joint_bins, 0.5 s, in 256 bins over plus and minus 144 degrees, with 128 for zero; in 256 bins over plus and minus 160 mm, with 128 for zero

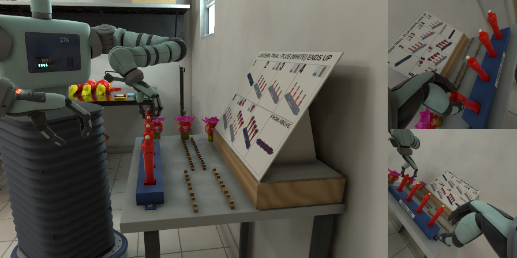R joints 92 60 -108 55 -12 68 75, 622 -248 957, -2 45 -89, 47 79 39, 30, tips 13 18 105, 18 60 105, 4 61 105. L joints 80 47 -76 123 86 -123 154, 458 100 906, 0 0 -100, -94 -34 0, 22, tips 13 -22 105, 18 -57 105, 3 -56 105. Torso joints 230. Base. Camera 1096 -493 1107, -58 76 -28, 79 61 0

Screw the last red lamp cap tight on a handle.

128 128 128 128 128 128 128 96 128 128 128 128 128 128 128 128 128 119 137 136 131 112 159 77 14 129 111 123 127 139 126 129 135 126 128 128 128 128
